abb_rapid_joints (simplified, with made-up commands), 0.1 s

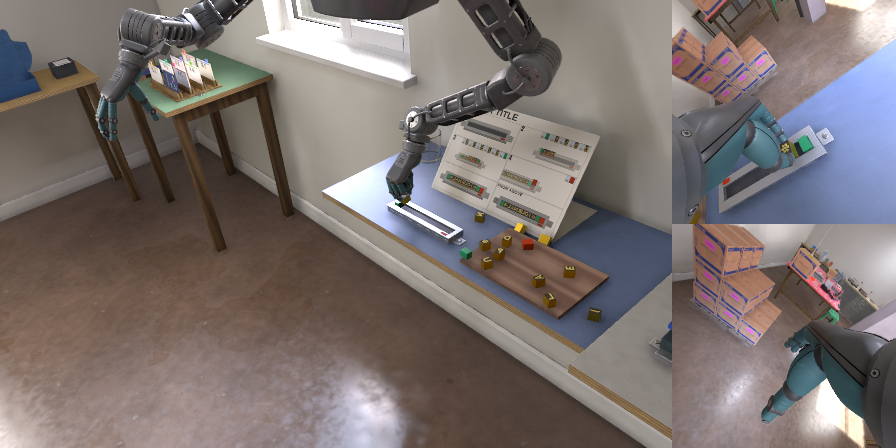R joints 37 46 -37 108 36 -78 39, 583 -255 430, 0 0 -100, 100 0 0, 96, tips 15 -12 123, 21 106 124, 4 106 125, -13 107 122. L joints -21 36 -76 102 -44 -60 89, 30 88 53, -18 3 -98, -97 17 18, 10, tips 15 -29 124, 15 -64 125, 7 -45 63, -10 -43 56. Torso joints 667. Base. Camera 1063 957 891, -54 -63 -56, -68 72 -14
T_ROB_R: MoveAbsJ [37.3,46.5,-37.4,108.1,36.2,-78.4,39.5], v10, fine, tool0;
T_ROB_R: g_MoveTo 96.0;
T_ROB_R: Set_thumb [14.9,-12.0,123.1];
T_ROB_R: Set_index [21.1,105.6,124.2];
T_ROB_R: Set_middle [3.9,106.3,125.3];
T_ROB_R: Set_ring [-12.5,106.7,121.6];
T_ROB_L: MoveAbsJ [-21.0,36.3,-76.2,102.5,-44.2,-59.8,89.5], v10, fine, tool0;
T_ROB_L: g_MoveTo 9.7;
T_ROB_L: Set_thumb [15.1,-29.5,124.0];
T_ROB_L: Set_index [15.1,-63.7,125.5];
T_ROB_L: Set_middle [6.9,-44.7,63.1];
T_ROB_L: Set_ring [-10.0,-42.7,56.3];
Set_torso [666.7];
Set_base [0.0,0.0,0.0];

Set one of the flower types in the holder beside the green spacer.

T_ROB_L: MoveAbsJ [-20.9,35.4,-76.0,100.6,-44.5,-58.9,90.3], v80, fine, tool0;
T_ROB_L: g_MoveTo 0.0;
T_ROB_L: Set_thumb [16.3,-43.1,119.9];
T_ROB_L: Set_index [16.8,-49.6,121.3];
T_ROB_L: Set_middle [6.9,-44.8,63.0];
T_ROB_L: Set_ring [-9.9,-42.8,56.2];
